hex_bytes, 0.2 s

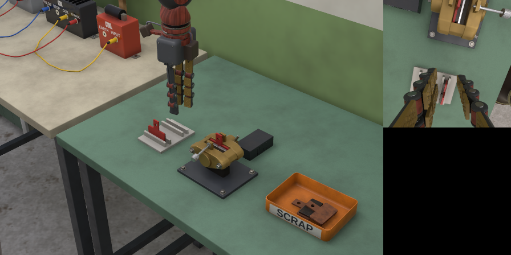R -63 752 1224, -3 100 2, -50 0 -87, 30. Camera 1752, -2 56 83, 100 4 0

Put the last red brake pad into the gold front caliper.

6E47D68097CD7F43ABC58
